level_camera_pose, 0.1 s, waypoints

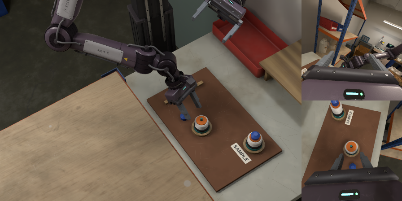R 17 1335 905, 38 86 -34, -64 -2 -77, 52. L 86 1051 1025, -63 7 -78, -75 -31 58, 110. Base. Camera 1429, -8 81 58, 100 10 0
R504834476538586466436498423052 L521763506437507422425469558110 B500500500

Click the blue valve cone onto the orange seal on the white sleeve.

R497840483537586465436497424052 L522763506 B501500500
